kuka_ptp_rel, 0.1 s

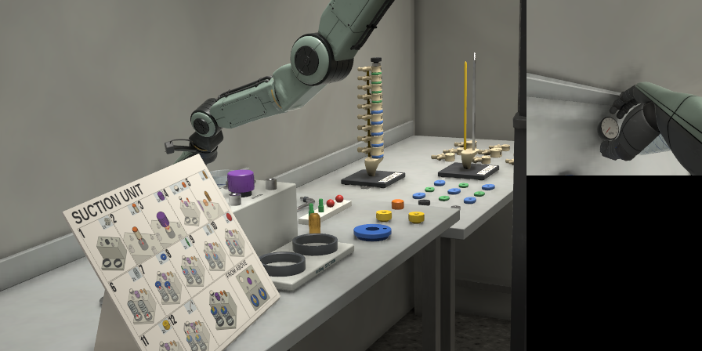R joints 20 33 39 -22 -40 37, 717 -263 47, 0 0 -100, 72 -69 0, 60, tips 19 16 149, 31 96 150, 8 96 150, -13 49 80. Torso joints 819. Base. Camera -186 1564 568, 35 -91 -22, -93 -35 -4

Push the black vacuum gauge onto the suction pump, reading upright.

PTP_REL {A1 0.03, A2 0.63, A3 -1.83, A4 -0.59, A5 1.13, A6 0.73}
GRIP(60.8)
